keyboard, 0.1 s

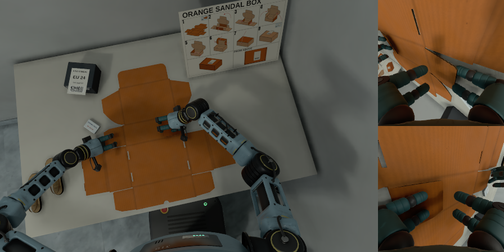R -102 1094 241, -59 80 -13, -78 -60 -17, 41, tips 19 -29 113, 19 29 113, -19 29 113, -19 -29 113. L -326 1097 189, 48 75 46, -81 58 -10, 41, tips 19 29 113, 19 -29 113, -19 -28 113, -19 28 112. Base. Camera 1118, 0 98 22, 100 0 0

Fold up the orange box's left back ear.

R> z7 L> a1 r1 w2 k1 q3 l1
